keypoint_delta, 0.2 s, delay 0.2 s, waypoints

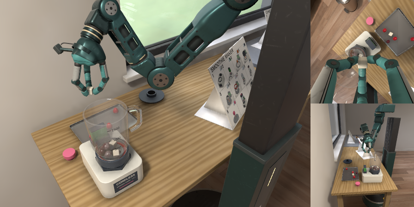R -209 411 639, -9 99 -14, 59 17 79, 19, tips 0 -18 152, 18 10 152, -13 7 151. Base. Camera 742, -1 59 81, 100 2 0

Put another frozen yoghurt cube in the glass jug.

R548519459499479453469485431t501507497i492492495m502499499 B500500500
